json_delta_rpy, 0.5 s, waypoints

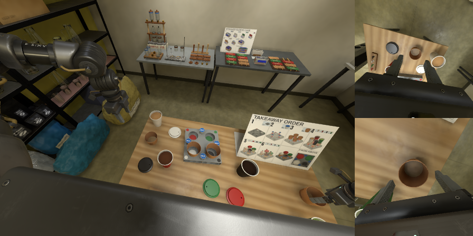R 279 -682 85, 0 0 -100, 46 -89 0, 106. L 450 330 311, 0 0 -100, 100 -3 0, 55. Base. Camera 124 12 776, 60 9 -80, 15 -99 0

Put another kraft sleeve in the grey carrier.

{"right": {"position": {"x": 1.4, "y": 1.6, "z": -34.4}, "rotation": {"roll": -0.1, "pitch": 0.0, "yaw": 0.0}}, "left": {"position": {"x": 0.1, "y": -0.2, "z": 0.0}}, "base": {"forward": -0.1, "left": 0.0, "turn_left": 0.0}}
